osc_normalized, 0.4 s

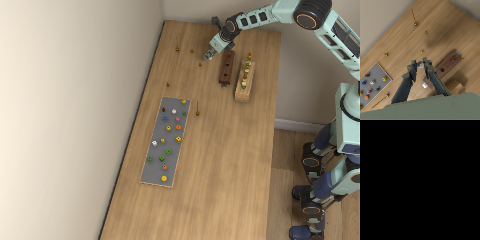R 623 -249 127, 37 -22 -90, -52 -85 -1, 21. Base. Camera 483 1000 1468, 13 -55 -83, -98 -18 -3

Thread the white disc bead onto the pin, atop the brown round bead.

[-0.193, -0.264, 0.069, 0.014, 0.000, -0.441, 0.73, 0.000, 0.000, 0.000]
